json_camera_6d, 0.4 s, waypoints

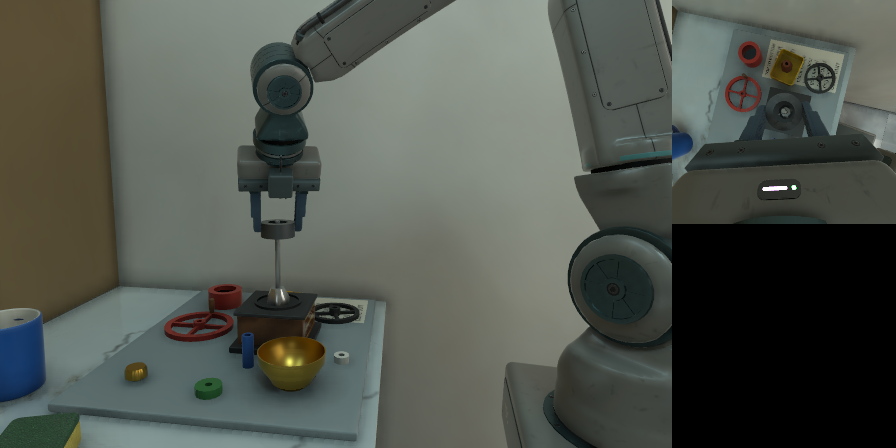R -88 -3 687, -10 77 63, 98 -2 18, 50. Camera 316, 1 -99 -17
{"arm": {"position": [-0.088, -0.003, 0.687], "rotation": [-0.147, -0.641, 0.753, 0.984, -0.018, 0.176], "gripper": 0.050}}

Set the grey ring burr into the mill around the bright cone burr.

{"arm": {"position": [-0.089, 0.076, 0.701], "rotation": [-0.143, -0.640, 0.755, 0.984, -0.013, 0.176], "gripper": 0.040}}
